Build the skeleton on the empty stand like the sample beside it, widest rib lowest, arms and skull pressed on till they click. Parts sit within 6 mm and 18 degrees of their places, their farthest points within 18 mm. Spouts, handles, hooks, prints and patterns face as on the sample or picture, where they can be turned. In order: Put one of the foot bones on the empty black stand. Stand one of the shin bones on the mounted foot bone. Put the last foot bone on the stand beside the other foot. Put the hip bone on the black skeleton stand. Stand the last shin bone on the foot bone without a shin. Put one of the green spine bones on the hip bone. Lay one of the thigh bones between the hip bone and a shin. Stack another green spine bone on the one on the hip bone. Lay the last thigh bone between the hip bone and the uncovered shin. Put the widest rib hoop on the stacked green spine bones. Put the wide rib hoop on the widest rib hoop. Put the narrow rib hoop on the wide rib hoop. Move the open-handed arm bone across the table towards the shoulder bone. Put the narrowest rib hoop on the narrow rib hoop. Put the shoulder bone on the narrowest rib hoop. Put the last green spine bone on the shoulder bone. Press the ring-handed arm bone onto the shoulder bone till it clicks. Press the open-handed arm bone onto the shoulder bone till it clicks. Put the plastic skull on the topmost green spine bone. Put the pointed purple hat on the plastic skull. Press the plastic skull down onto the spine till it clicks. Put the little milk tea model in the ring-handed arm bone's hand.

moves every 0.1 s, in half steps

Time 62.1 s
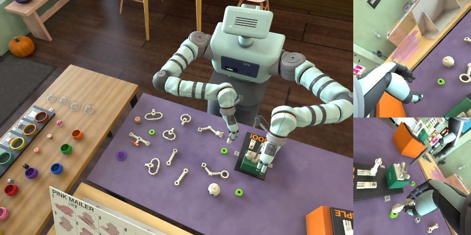C556 R546740387500600500523500403014t512525605i517553606m504552605e470700436 L563718341500600500541500591035t512484604i518437605m504436606e643687385

R595506497500494500500
R587508497500496500500
R574510497499496498500
R555514498
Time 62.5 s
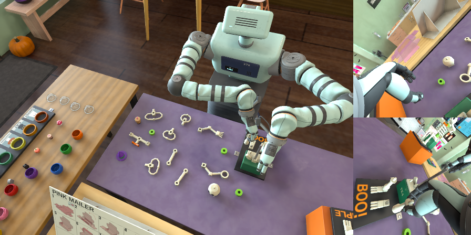C556 R565742386499600500526501404014t512525605i517553606m504552605e487700428 L563718341500600500541500591035t512484604i518437605m504436606e643687385

R536514499499498498500
R517510500
R504504500
hold
